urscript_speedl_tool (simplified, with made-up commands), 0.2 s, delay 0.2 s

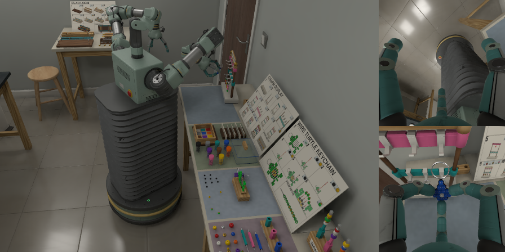R 213 873 1718, 84 54 0, -28 43 -86, 26, tips 0 -22 132, 19 11 132, -17 9 131. L -207 831 1945, 0 100 0, 100 0 -6, 142, tips 0 82 146, 71 -41 147, -71 -41 147. Base. Camera 1867, 2 61 80, 100 -3 0

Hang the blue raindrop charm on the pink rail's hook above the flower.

right: speedl(in_tool([0.000, 0.000, 0.000, 0.00, 0.00, 0.00]), a=5)
right: rq_move(234)
right: set_thumb([0.000, 0.000, 0.000])
right: set_index([0.000, 0.000, 0.000])
right: set_middle([0.000, 0.000, 0.000])
left: speedl(in_tool([0.000, 0.000, 0.000, 0.00, 0.00, 0.00]), a=5)
left: rq_move(0)
left: set_thumb([0.000, 0.000, 0.000])
left: set_index([0.000, 0.000, 0.000])
left: set_middle([0.000, 0.000, 0.000])
set_base([0.000, 0.000, 0.00])
